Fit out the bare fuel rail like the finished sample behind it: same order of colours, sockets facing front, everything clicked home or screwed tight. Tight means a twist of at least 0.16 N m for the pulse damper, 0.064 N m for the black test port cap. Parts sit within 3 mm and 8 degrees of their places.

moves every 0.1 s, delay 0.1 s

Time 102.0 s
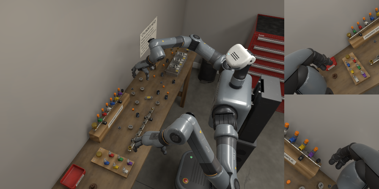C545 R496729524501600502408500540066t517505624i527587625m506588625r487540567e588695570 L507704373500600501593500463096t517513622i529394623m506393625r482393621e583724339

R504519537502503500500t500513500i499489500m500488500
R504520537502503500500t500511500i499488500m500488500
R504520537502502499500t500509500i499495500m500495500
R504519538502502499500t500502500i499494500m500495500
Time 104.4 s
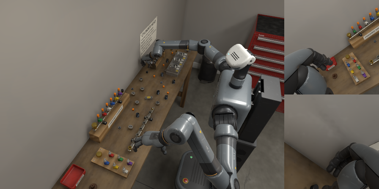C545 R509780619508598517418497557027t517525623i526569624m506569624r487540567e610714583 L507704373500600501593500463096t517513622i529394623m506393625r482393621e583724339

hold
hold
hold
R500511499504503495500
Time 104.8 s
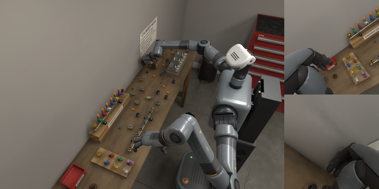C545 R509780619508598518418496557027t517525623i526569624m506569624r487540567e610714583 L507704372500600501593500463096t517513622i529394623m506393625r482393621e583724339

R500521499508506491500
R499525498510506490500
R499522498509505492500
R500513499505503495500
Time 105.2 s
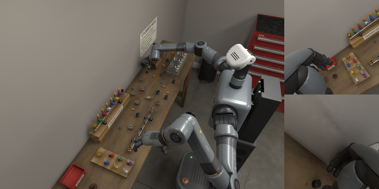C545 R509788618521594527422500563027t517525623i526569624m506569624r487540567e601717580 L507704372500600501593500463096t517513622i529394623m506393625r482393621e583724339

R501504500
hold
R501500500
hold
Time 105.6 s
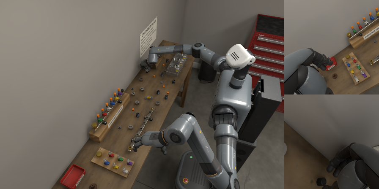C545 R509790618524593529424500564027t517525623i526569624m506569624r487540567e600717579 L507704372500600501593500463096t517513622i529394623m506393625r482393621e583724339

R500502501
R501504502
R501505502
R501506501
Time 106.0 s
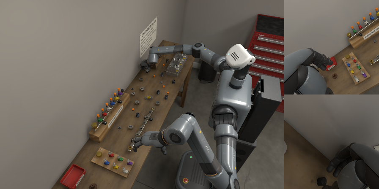C545 R509791619524593528424500564027t517525623i526569624m506569624r487540567e600717579 L507704372500600501593500463096t517513622i529394623m506393625r482393621e583724339

R501506501
R501506501
R501505501
R501506500500500501500
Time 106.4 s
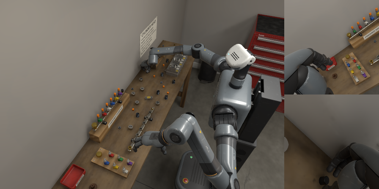C545 R510794620524593528424500564027t517525623i526569624m506569624r487540567e600718579 L507704372500600501593500463096t517513622i529394623m506393625r482393621e583724339

R500506500
R500505500
R500505500
R500500500
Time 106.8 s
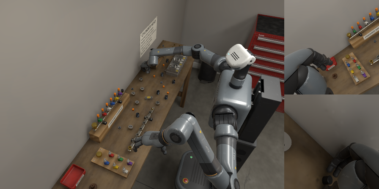C545 R510796620523593529424499565027t517525623i525568624m506569624r487540567e600720578 L507704372500600501593500463096t517513622i529394623m506393625r482393621e583724339

hold
hold
hold
R501500500
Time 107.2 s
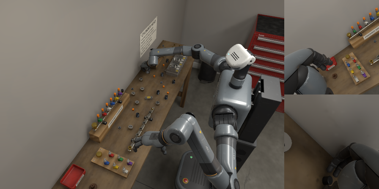C545 R510796620524593529424500564027t517525623i525568624m506569624r487540567e600719578 L507704372500600501593500463096t517513622i529394623m506393625r482393621e583724339

hold
Rt500504500i500496500m500496500
R500501501500500499500
R500502500t500504500i500496500m500496500
Rt500503500i500496500m500496500
Rt500503500i500495500m500496500
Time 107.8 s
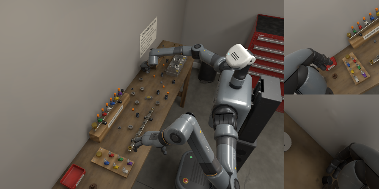C545 R510796620524593529424500565020t517529623i525566625m506564624r487540567e599719578 L507704372500600501593500463096t517513622i529394623m506393625r482393621e583724339

Rt500503500i500495500m500496500
Rt500503500i499495500m500495500
Rt500503500i499494499m500495500
Rt500499500i500498499m500495500
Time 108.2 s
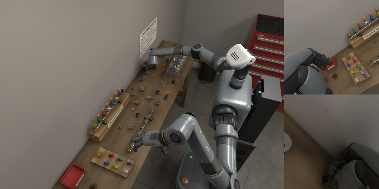C545 R510795619524593529424500564013t517531623i525562625m506560624r487540567e599719578 L507704372500600501593500463096t517513622i529394623m506393625r482393621e583724339

Rt500504499i500497499m500499499r500500499
Rt501512497i500495499m500497498r500500497
Rt502520493i499491497m500494496
Rt503519493i499490496m500492496r500500497
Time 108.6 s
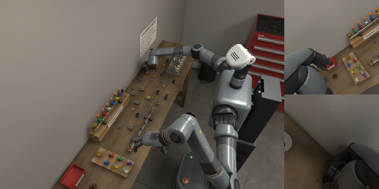C545 R510796619524593529424500564010t516532623i525560625m506558624r487540566e599719578 L507704372500600501593500463096t517513622i529394623m506393625r482393621e583724339

R501502501i499489496m500492496r500500497
Rr500500497
R501493500r500500497
R501477499r500500497
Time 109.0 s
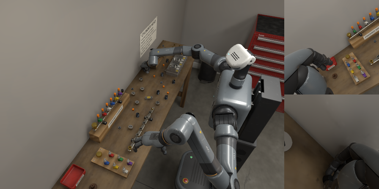C545 R510796619524593529424500564008t517534623i525560624m506557624r487540562e600719578 L507704372500600501593500463096t517513622i529394623m506393625r482393621e583724339

R502466490498500501500t501514496i499490497m500494498
R507467476496501503500t501511497i499491497m500495498r500501497
R510476463494501504500t501512496
R512489455493500504500t502515495i499490497m500494497
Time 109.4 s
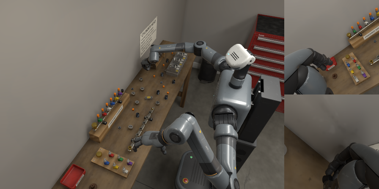C545 R511783612521594525424500565008t517534623i525560625m506557624r487541558e607712582 L507704372500600501593500463096t517513622i529394623m506393625r482393621e583724339

R512503453493500505500t502517495i499489497m500493497r500501499
R512514456494501505500t502518494i499489496r500502499
R510523466495501503500
R505529481496500501500t501514495i499490496m500494497
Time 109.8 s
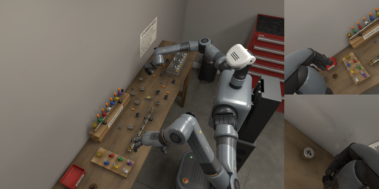C545 R515783595514597518424499565008t517534623i525560625m506557624r486542556e612711584 L507704372500600501593500463096t517513622i529394623m506393625r482393621e583724339

R502524493t501512496i499491497m500495498
R500512498
hold
R500499500500500501500
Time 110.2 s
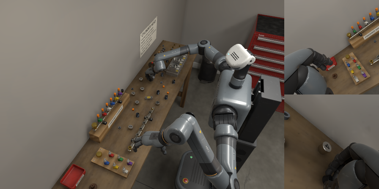C545 R516793590514598514424501565008t517534623i525560625m506557624r486543556e611715584 L507704373500600501593500463096t517513622i529394623m506393625r482393621e583724339

hold
hold
R500501500
R500504500
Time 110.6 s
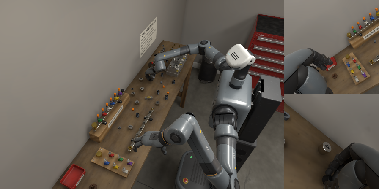C545 R516792589513598515424500565008t517534623i525560625m506557624r486543556e611714584 L507704372500600501593500463096t517513622i529394623m506393625r482393621e583724339

R500506500
R500506500
R500505500
R500506500
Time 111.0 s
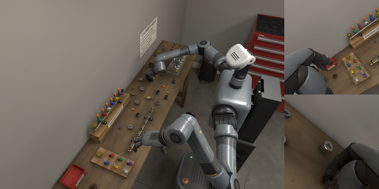C545 R516795590513598515424500565008t517534623i525560625m506557624r486543556e611715583 L507704372500600501593500463096t517513622i529394623m506393625r482393621e583724339

R500500500
Rt502514495m500494497
hold
hold
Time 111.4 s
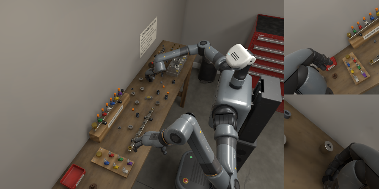C545 R516795590513598515424500565008t517534623i525560625m506557624r486543556e611715583 L507704372500600501593500463096t517513622i529394623m506393625r482393621e583724339

R501500500
hold
Rt501510497i499493498m500496498
Rt500503499i500498499m500499499
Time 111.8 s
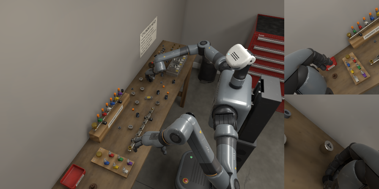C545 R516795590513598515424500565008t517534623i525560625m506557624r486543556e611715584 L507704372500600501593500463096t517513622i529394623m506393625r482393621e583724339

R500499500t500499500i500501500m500501500
Rt500499500i500501500m500501500
R500498500t500499500i500502500m500502500
R500497500t500498500i500502500m500502500
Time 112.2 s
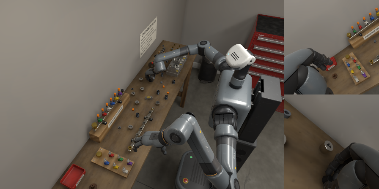C545 R516794590513598515424500565012t517532623i525562625m506558624r486543556e611715584 L507704372500600501593500463096t517513622i529394623m506393625r482393621e583724339

R500496500t500494500i501506500m500507500r500499502
R501493500496500503500t500489500i501510499m500513500r500499505
R501491501493500506500t500490501i501510500m500513501r500499505
R502493502490500508500r500499505
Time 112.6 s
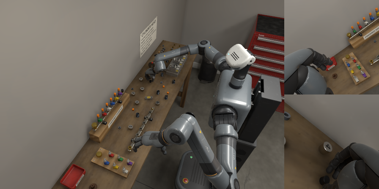C545 R516792589510599511424500565029t517524623i526570624m506569624r487542560e614714585 L507704372500600501593500463096t517513622i529394623m506393625r482393621e583724339

R502496502490500508500t500497500r500499505
R501498501493500505500m500501500r500499504
Rr500499503
R500500500500500501500
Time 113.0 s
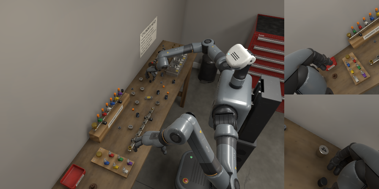C545 R517790590501600500424500565038t517519623i526574625m506574625r487541565e619714586 L507704373500600501593500463096t517513622i529394623m506393625r482393621e583724339

hold
hold
hold
R499502500
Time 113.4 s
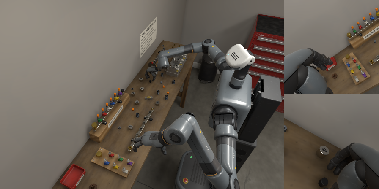C545 R516790589500600500424500565038t517519623i526574625m506574625r487540566e619714586 L507704372500600501593500463096t517513622i529394623m506393625r482393621e583724339

R499505500
R499506499
R499506499
R500505499
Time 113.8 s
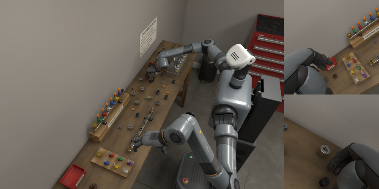C545 R516792589500600500424500565038t517519623i526574625m506574625r487540566e618714586 L507704372500600501593500463096t517513622i529394623m506393625r482393621e583724339

R500505499
R500506499
R500506499
R500505500
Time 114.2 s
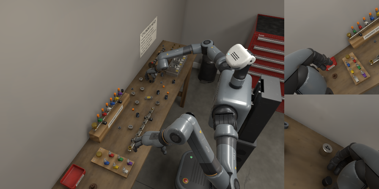C545 R516795589500600500424500565038t517519623i526574625m506574625r487540566e618715585 L507704372500600501593500463096t517513622i529394623m506393625r482393621e583724339

R500505501
R500506501
R500500500
Ri500501500m500501500
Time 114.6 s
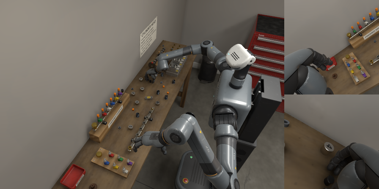C545 R516796589499600500424499565038t517519623i526574625m506574625r487540566e617716585 L507704372500600501593500463096t517513622i529394623m506393625r482393621e583724339

hold
hold
hold
hold
Rt500502500i500498500m500498500
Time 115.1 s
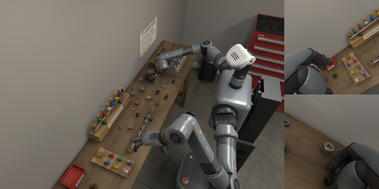C545 R516796589500600500424500565039t517519623i526574625m506575625r487540566e617716585 L507704372500600501593500463096t517513622i529394623m506393625r482393621e583724339

R500501500t500504500i500495500m500495500
Rt500504500m500495500
Rt500504500i499494500m500495500
R501501500500500499500t500503500i499494500m500495500
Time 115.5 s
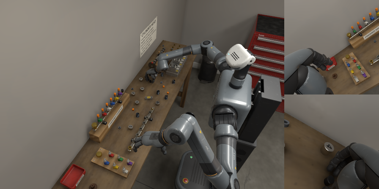C545 R516796589500600500424500565031t517523623i526571625m506570625r487540566e617716585 L507704372500600501593500463096t517513622i529394623m506393625r482393621e583724339

Rt500503500i499494500m500495500
Rt500503500i499494500m500495500
Rt500503500i499493499m500495500
Rt500504500i499493499m500495500
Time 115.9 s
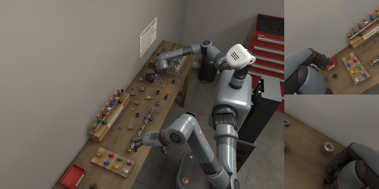C545 R516796589500600500424500565021t517526623i525565625m506564625r487540566e617716585 L507704372500600501593500463096t517513622i529394623m506393625r482393621e583724339

Rt500504500i499494500m500495500
Rt500504500i500495500m500495500
Rt500504500i499495500m500495500
Rt500499500i500499499m500494500
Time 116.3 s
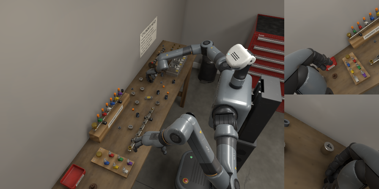C545 R516796589500600500424500565012t517529624i524558625m506557625r487540566e617716585 L507704372500600501593500463096t517513622i529394623m506393625r482393621e583724339

Rt501505499i500496499m500498499
Rt501513496i499494497m500496497r500500498
Rt502521494i499491497m500494496r500500497
Rt502521494i499490497m500493496r500500497
